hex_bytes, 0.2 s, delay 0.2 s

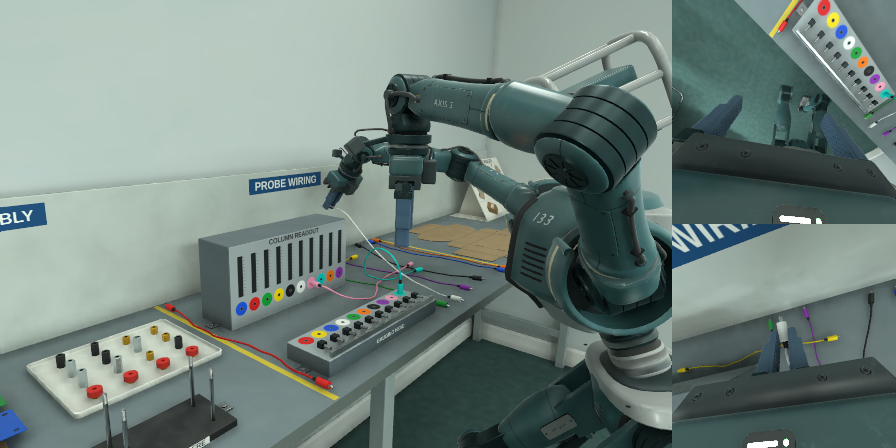R -17 252 1388, -43 82 38, 68 1 73, 13. L 112 171 722, 0 100 0, 20 0 98, 110. Base. Camera 450, 0 22 98, 100 -1 0

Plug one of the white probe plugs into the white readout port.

6EB6346B97FB7EB7FAFFF800800800800800800000800800800
